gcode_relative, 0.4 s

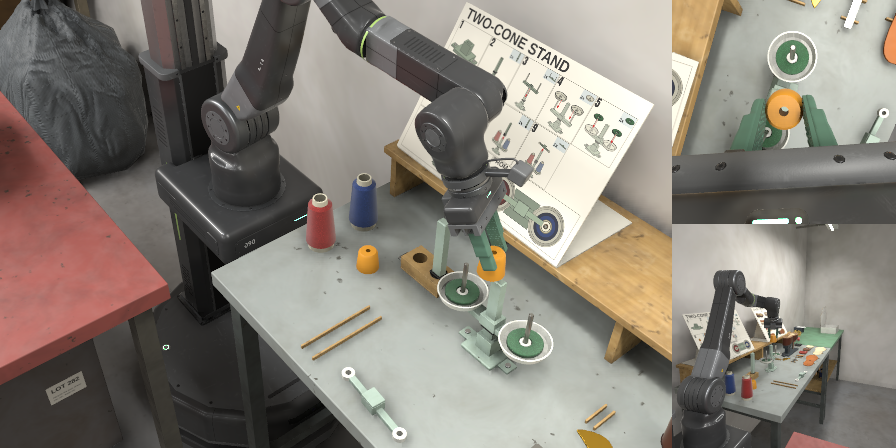R 706 40 1031, 37 16 -92, 40 -92 0, 35. Base. Camera 1271 -694 1888, -59 46 -66, 61 79 -1

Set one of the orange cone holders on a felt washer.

G91 G1 X65.4 Y14.6 Z-23.1 A0.3 B0.2 C0.5 S0.3
